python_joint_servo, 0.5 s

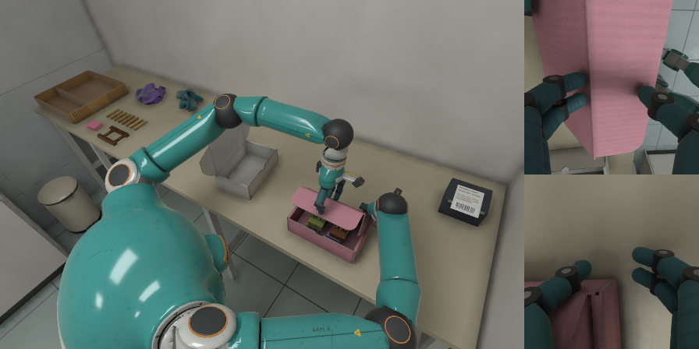R joints 86 53 -60 80 -101 62 -63, 662 -135 55, 38 32 -87, 34 -92 -19, 40, tips 0 -29 145, 12 28 146, -12 28 146. L joints 128 27 -87 67 -63 89 -94, 498 -69 194, -6 -2 -100, -94 -34 6, 51, tips 0 35 145, 12 -33 147, -12 -33 147. Torso joints 438. Base. Camera 109 -436 855, 33 62 -71, 83 -55 -10
right.servo_j([1.496, 0.919, -1.040, 1.399, -1.770, 1.081, -1.093])
right.gripper.move(0.040)
right.move_thumb(0.000, -0.029, 0.145)
right.move_index(0.012, 0.028, 0.146)
right.move_middle(-0.012, 0.028, 0.146)
left.servo_j([2.241, 0.464, -1.525, 1.168, -1.102, 1.550, -1.645])
left.gripper.move(0.051)
left.move_thumb(0.000, 0.035, 0.145)
left.move_index(0.012, -0.033, 0.147)
left.move_middle(-0.012, -0.033, 0.147)
torso.move(0.438)
base.move(0.000, 0.000, 0.000)

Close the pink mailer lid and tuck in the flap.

right.servo_j([1.495, 0.918, -1.042, 1.399, -1.772, 1.080, -1.094])
right.move_thumb(0.000, -0.030, 0.146)
left.servo_j([2.322, 0.469, -1.654, 1.416, -1.308, 1.397, -1.409])
left.gripper.move(0.049)
left.move_thumb(0.000, 0.034, 0.145)
